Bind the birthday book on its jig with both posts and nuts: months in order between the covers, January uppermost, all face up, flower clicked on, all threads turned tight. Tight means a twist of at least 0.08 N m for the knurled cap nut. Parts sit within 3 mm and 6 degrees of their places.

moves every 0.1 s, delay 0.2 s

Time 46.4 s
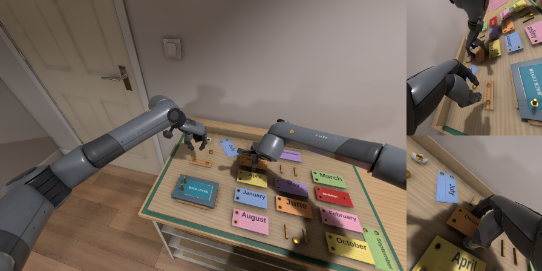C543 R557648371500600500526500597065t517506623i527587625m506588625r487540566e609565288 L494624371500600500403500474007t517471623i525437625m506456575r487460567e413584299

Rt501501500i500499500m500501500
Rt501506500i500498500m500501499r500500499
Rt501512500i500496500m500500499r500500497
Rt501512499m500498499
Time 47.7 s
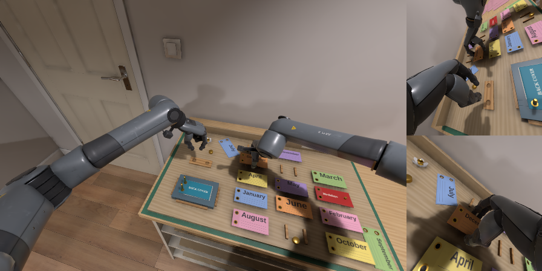C543 R556644371500600500526500597054t517512624i527582624m506583625r487540559e609563287 L494624371500600500403500474007t517471623i525437625m506456575r487460567e413584299

R460491471
R458492470
R458492470r500501499
R458492470
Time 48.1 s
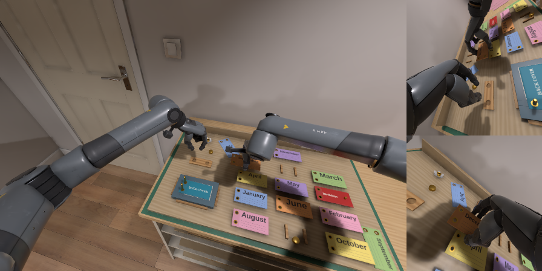C543 R542637361500600500526500597054t517512624i527582624m506583625r487541558e608561289 L494624371500600500403500474007t517471623i525437625m506456575r487460567e413584299

R458492470500499500500
R457492470
R457492470
R456492473e468511518
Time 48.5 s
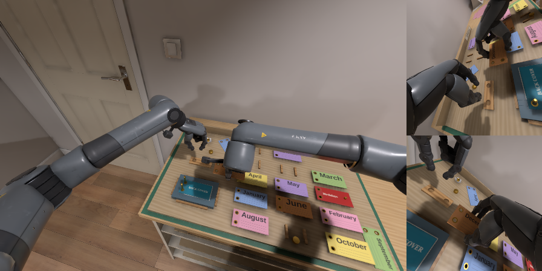C543 R526634350500600500526500597054t517512624i527582624m506583625r487542557e601563296 L494624371500600500403500474007t517471623i525437625m506456575r487460567e413584299

R455495482e463512518
R457497492499500500500e461510516
R467501500
R479505503
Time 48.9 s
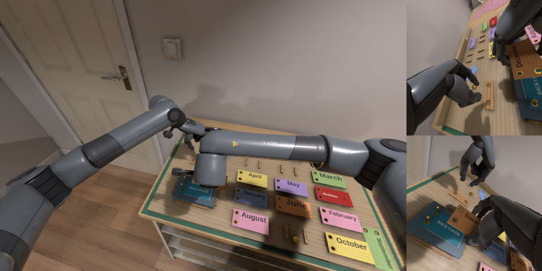C543 R504630337500600501525499597054t517512624i527582624m506583625r487542557e587567304 L494624371500600500403500474007t517471623i525437625m506456575r487460567e413584299

R490508502
R497507501
R500505500
hold
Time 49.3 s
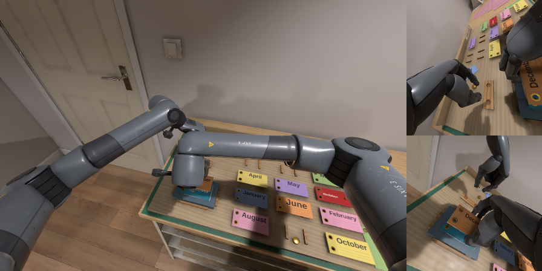C543 R494632337500600500525500597054t517512624i527582624m506583625r487542557e577570307 L494625371500600500403500474007t517471623i525437625m506456575r487460567e413584299

hold
hold
R501501500
R501504499500501500500
R500507499
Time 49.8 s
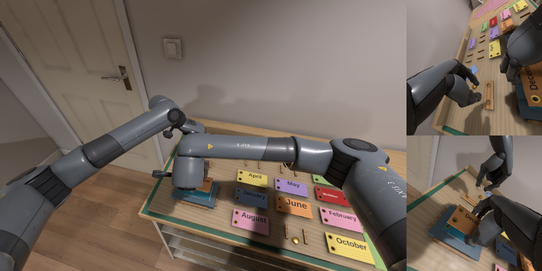C543 R494634338500600500525500597054t517512624i527582624m506583625r487542557e577571307 L494625371500600500403500474007t517471623i525437625m506456575r487460567e413584299

R500509499
R500510500
R500509500
R500505500
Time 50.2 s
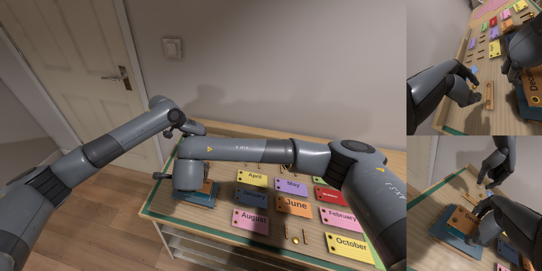C543 R494636337500600500526500597054t517512624i527582624m506583625r487542557e576572306 L494625371500600500403500474007t517471623i525437625m506456575r487460567e413584299

hold
hold
R500506500
R500512500
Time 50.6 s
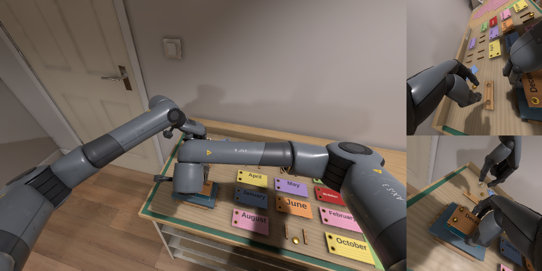C543 R494639337500600500526500597054t517512624i527582624m506583625r487542557e576573306 L494625371500600500403500474007t517471623i525437625m506456575r487460567e413584299

R500514500
R500513500t500508499i500495500m500497499r500501500
R500508499t500503500i500498500m500499500
Rt500499500i500501500m500501500r500499500
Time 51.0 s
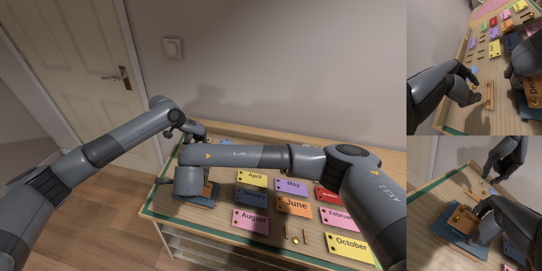C543 R494642337500600500526500597054t517512624i527582624m506583625r487542557e575574306 L494625371500600500403500474007t517471623i525437625m506456575r487460567e413584299

R500502499t500499500m500502501r500499500
Rt500498500i500502500m500502500
Rt500498500i500503500m500503500
R500502500t500497500i500504500m500505501
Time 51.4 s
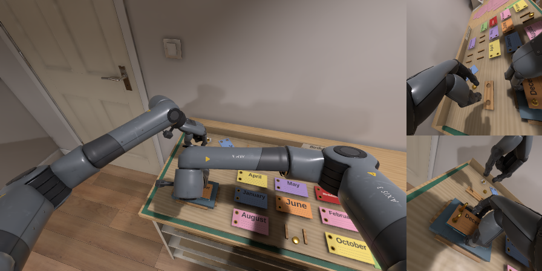C543 R494645338500600501526499597056t516510624i527583624m506583624r487542557e575575306 L494625371500600500403500474007t517471623i525437625m506456575r487460567e413584299

Ri500504500m500506501
Ri500504500m500506501
Rm500507501
R501501500i500501500
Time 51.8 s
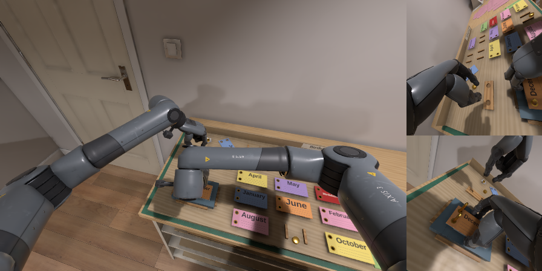C543 R494645338500600501526499597060t516508624i527585624m506584624r487542557e575575306 L494625371500600500403500474007t517471623i525437625m506456575r487460567e413584299

R504496500i500499500m500506501
R509490500m500505501e510497498
R518486503m500499500r500500502
R529487507m500496500r500499505
R539492514r500498506
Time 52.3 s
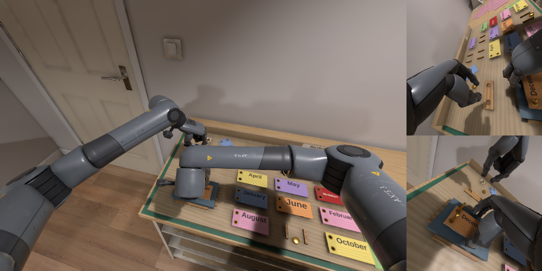C543 R496643337500600500526500597066t516507623i527587624m506591625r487542557e577574305 L494625371500600500403500474007t517471623i525437625m506456575r487460567e413584299

R545497519r500499506
R548499522r500500505
R549499523r500500504
R549498523
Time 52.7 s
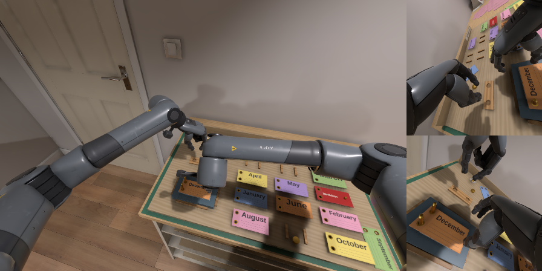C543 R511639343500600500526500597064t516507623i527587624m506588625r487540563e591569301 L494624371500600500403500474007t517471623i525437625m506456575r487460567e413584299

R549498522
R549499522
R550499523
R549499523
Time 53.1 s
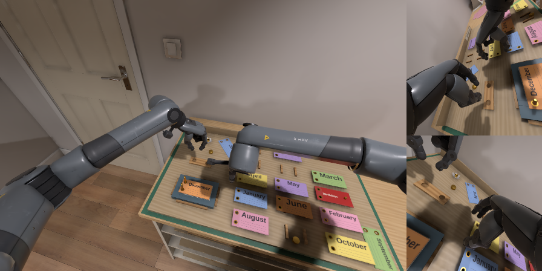C543 R533638353500600500526500597064t516507623i527587624m506588625r487540566e605562292 L494624371500600500403500474007t517471623i525437625m506456575r487460567e413584299

R549499522
R549499522
R549499523501499500500
R549499523
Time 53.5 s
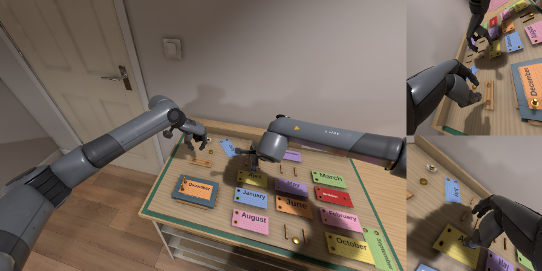C543 R555638362500600499526501597064t516507623i527587624m506588625r487540566e613557284 L494624371500600500403500474007t517471623i525437625m506456575r487460567e413584299

R550499522
R549499522
R548500522
R543502520
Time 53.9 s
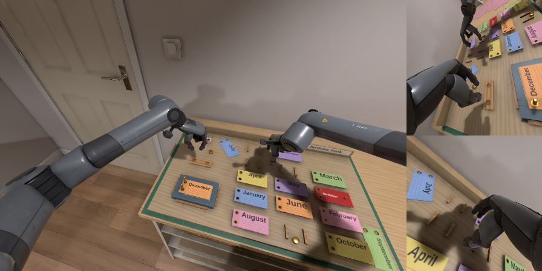C543 R574637371500600500525500597064t516507623i527587624m506588625r487540566e617555279 L494624371500600500403500474007t517471623i525437625m506456575r487460567e413584299

R536506517
R523511510
R510513504
R502508501
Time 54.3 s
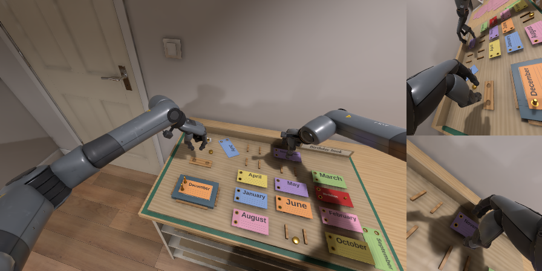C543 R595638381500600500525500597064t516507623i527587624m506588625r487540566e617557279 L494624371500600500403500474007t517471623i525437625m506456575r487460567e413584299

hold
hold
hold
R500500500
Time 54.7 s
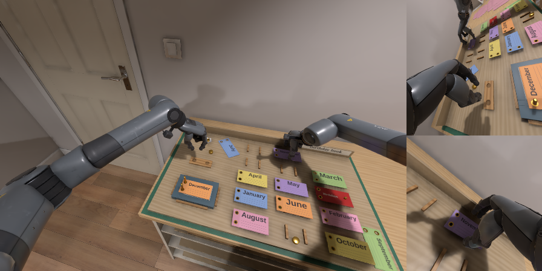C543 R598642382500600500525500597064t516507623i527587624m506587625r487540566e616559279 L494624371500600500403500474007t517471623i525437625m506456575r487460567e413584299

R500499500500501500500
R500498500500502500500
R501499500500502500500
R501501500500502500500
hold
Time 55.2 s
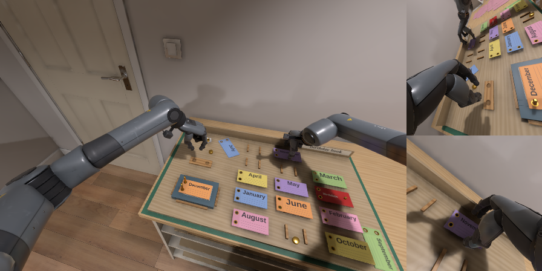C543 R598641382500600500526500596064t516507623i527587624m506587625r487540566e616559280 L494624371500600500403500474007t517471623i525437625m506456575r487460567e413584299

hold
hold
R501507500500499500500
R501515500500497500500
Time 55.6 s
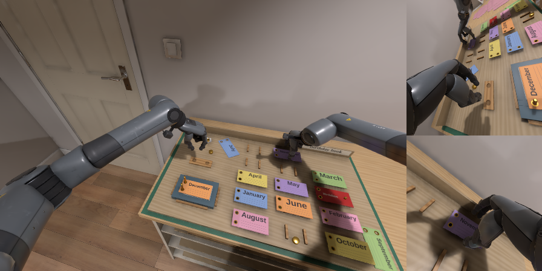C543 R598642382500600500528500596064t516507623i527587624m506587625r487540566e616559280 L494624371500600500403500474007t517471623i525437625m506456575r487460567e413584299

R501518499
R501516501
R501511502m500504499
R501507502t501503500i500496500m500498499
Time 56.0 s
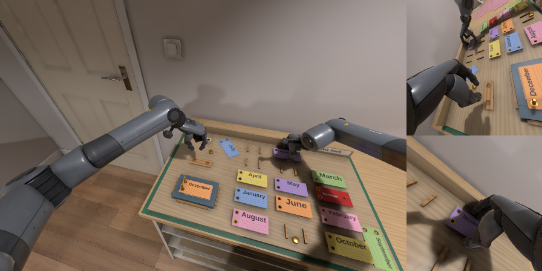C543 R599647382500600501526499597062t516507623i527587624m506584625r487540566e616561281 L494624371500600500403500474007t517471623i525437625m506456575r487460567e413584300

R501505502498500501500t501509500i499491500m500495499
Rt500511500i499489500m500495500
Rt500499500i499495500m500501500
Rt500502500i500500501m500499500
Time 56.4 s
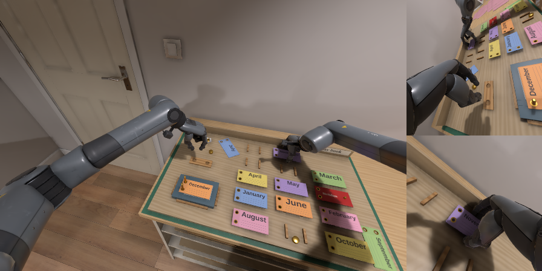C543 R599648382501600502526498597057t517509623i527583624m506581624r487540566e616562281 L494624371500600500403501474007t517471623i525437625m506456575r487460567e413584300

Rt501507500i500499500m500497499r500500499
Rt501513499i500497499m500496499r500500497
Rt501513499i500496499m500496499
Ri500495499m500495499r500500497
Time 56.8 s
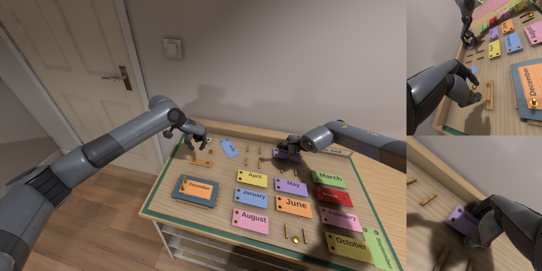C543 R599648382501600502526498597055t517509624i527581625m506580625r487540566e616562281 L494624371500600500403500474007t517471623i525437625m506456575r487460567e413584300

Rr500500497
R500503501r500500497
R500497501r500500497
R499489501
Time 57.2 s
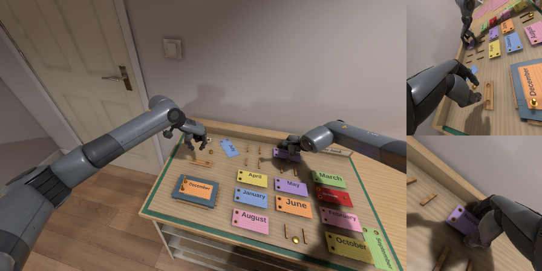C543 R599648382501600502526498597053t517510623i527581624m506580624r487540562e616562281 L494624371500600500403500474007t517471623i525437625m506456575r487460567e413584300

R494479499i500495500m500494499r500501497
R486473493
R472479485
R460488479r500501498
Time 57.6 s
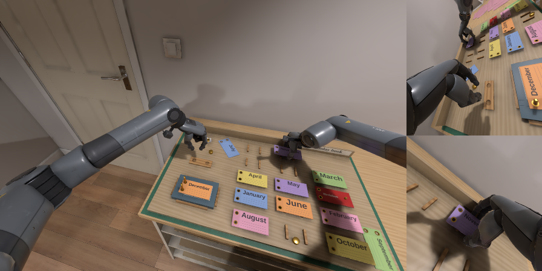C543 R597642381500600500526500597054t517510623i527581624m506580624r487541559e616559279 L494625371500600500403500474007t517471623i525437625m506456575r487460567e413584299

R454494476
R452495475
R451495475
R450495475
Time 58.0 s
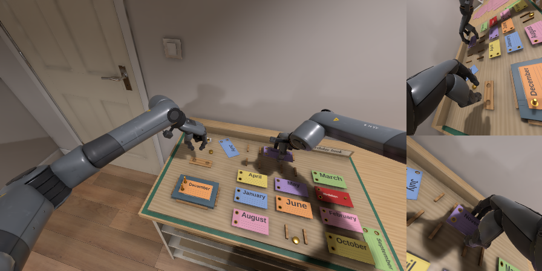C543 R582637374500600501526500597054t517510623i527581624m506580624r487542557e618555278 L494624371500600500403500474007t517471623i525437625m506456575r487460567e413584299

R450495474499500499500
R450495474
R451495475
R451495475
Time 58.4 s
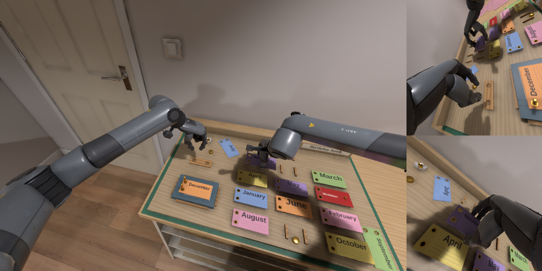C543 R558635361500600500526500597054t517510623i527581624m506580624r487542556e616555281 L494624371500600500403500474007t517471623i525437625m506456575r487460567e413584299

R451495475
R451496475
R451495475
R451495475500499500500
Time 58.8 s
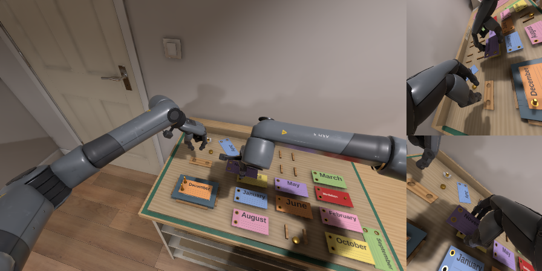C543 R536633350500600500526500597054t517510623i527581624m506580624r487542556e609559288 L494624371500600500403500474007t517471623i525437625m506456575r487460567e413584299

R451495475
R450495476
R450497484499500500500
R452498493
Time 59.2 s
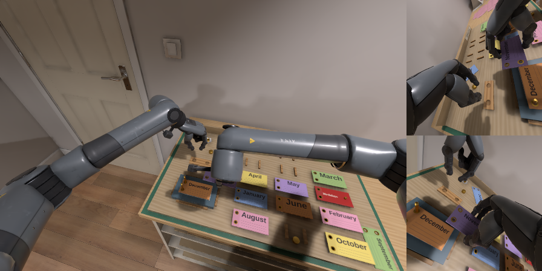C543 R514631340500600500525500597054t517510623i527581624m506580624r487542556e597563298 L494624371500600500403500474007t517471623i525437625m506456575r487460567e413584299

R462501499
R475504503
R488507503500500501500
R497508501
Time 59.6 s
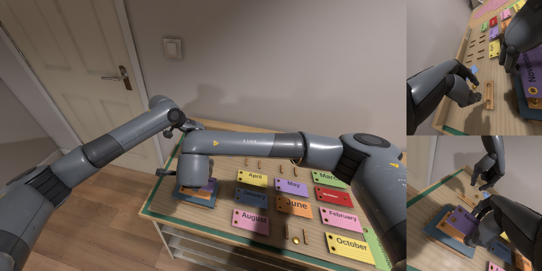C543 R496631337501600500525500597053t517510623i527581624m506580624r487542556e580567307 L494624371500600500403500474007t517471623i525437625m506456575r487460567e413584299

R501506500
hold
hold
hold
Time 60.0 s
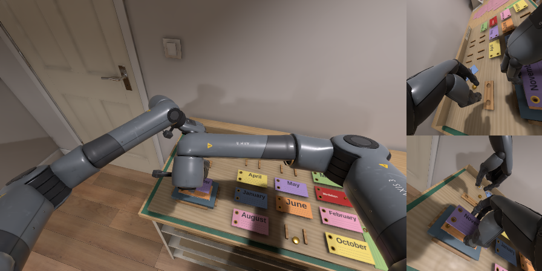C543 R494633338500600500525500597053t517510623i527581624m506580624r487542556e576569307 L494624371500600500403500474007t517471623i525437625m506456575r487460567e413584299

R500502500500499500500
R501504500500497500500
R501506500
R501507500
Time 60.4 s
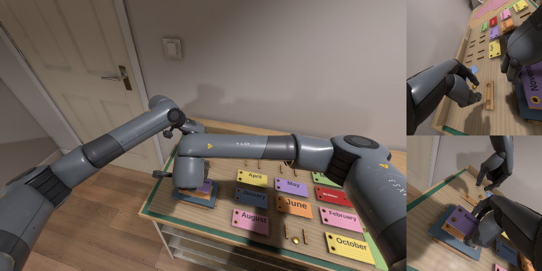C543 R494634338500600500524500597053t517510623i527581624m506580624r487542556e577569307 L494624371500600500403500474007t517471623i525437625m506456575r487460567e413584299

R500508500
R500508500
hold
hold
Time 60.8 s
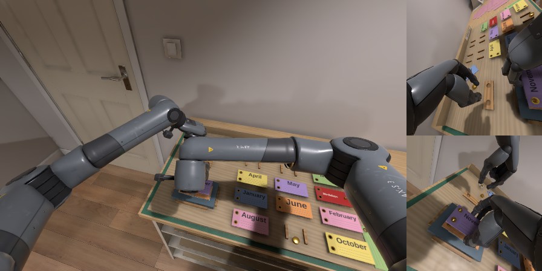C543 R495637338500600500523500597053t517510623i527581624m506580624r487542556e577570307 L494624371500600500403500474007t517471623i525437625m506456575r487460567e413584299

hold
R500506499e499507498
R499513500
R499516500
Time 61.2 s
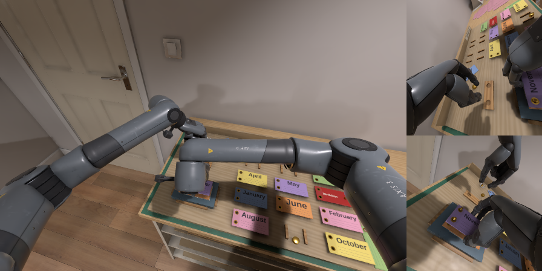C543 R495638338500600500523500597053t517510623i527581624m506580624r487542556e577570307 L494624371500600500403500474007t517471623i525437625m506456575r487460567e413584299

R500514500t501509500i500496500m500495499r500501500
R500509500t500503500i500499500m500498500
Rt500499500i500501500m500501500r500499500
R500501499t500499500i500502500m500502500r500499500
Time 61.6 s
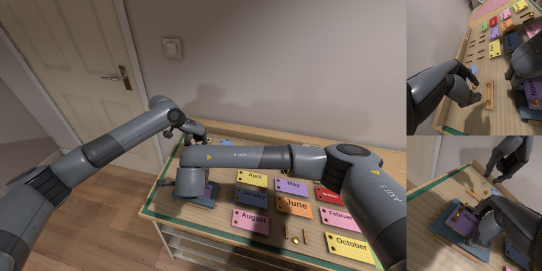C543 R494644338500600500523500597054t517510623i527581624m506580624r487542556e576574306 L494624371500600500403500474007t517471623i525437625m506456575r487460567e413584299

Rt500499500i500502500m500503500
Rt500498500i500503500m500503500
Rt500496500i500505500m500505501
Ri501505500m500505501
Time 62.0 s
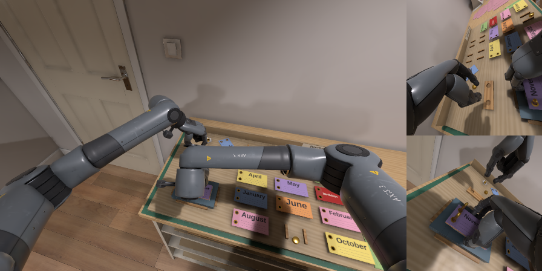C543 R494644338500600500523500597057t517508624i527582624m506581624r487541556e576574306 L494624371500600500403500474007t517471623i525437625m506456575r487460567e413584299

Rt500499500i500505500m500506501
Ri500501500
Rm500505500
Re496487505
R500502499i500499500e491471511
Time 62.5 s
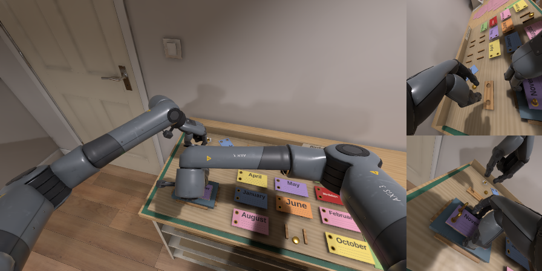C543 R494644338500600500523500597065t517505624i527588625m506585624r487541556e576574306 L494624371500600500403500474007t517471623i525437625m506456575r487460567e413584299

Rm500503501e487465512
Re486466510
R499502499e484467508
Rm500501501e482469506
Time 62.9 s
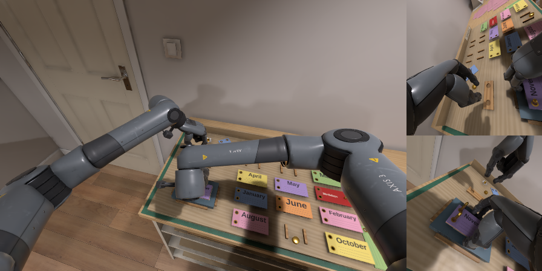C543 R494644338500600501523499597065t517506623i527587624m506587624r487541556e572564310 L494624371500600500403500474007t517471623i525437625m506456575r487460567e413584299

R501501499e484471504 Le500500500
R504496498e495479501
R511490496m500500501
R522486492r500499503
